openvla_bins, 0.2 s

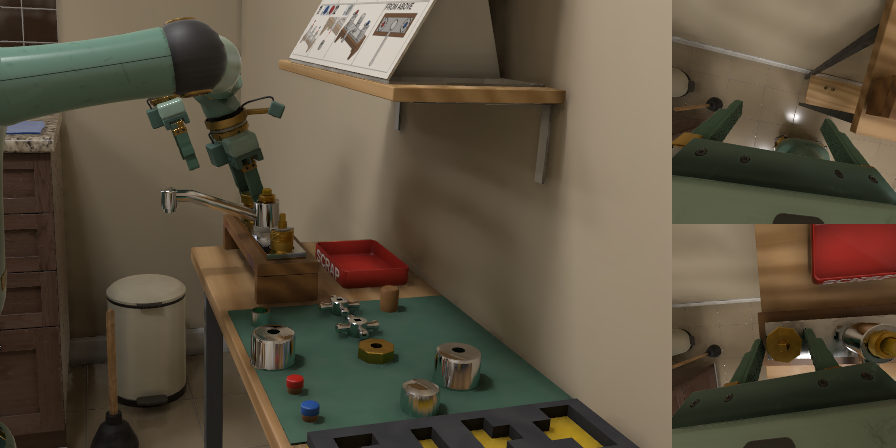R -141 -44 1287, 26 88 39, 45 25 -86, 56. L -290 -131 1492, 29 90 34, 29 25 -92, 110. Base. Camera 385, 4 -97 -25

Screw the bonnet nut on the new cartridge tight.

127 127 129 132 41 105 130 128 128 128 128 128 128 255 128 128 128
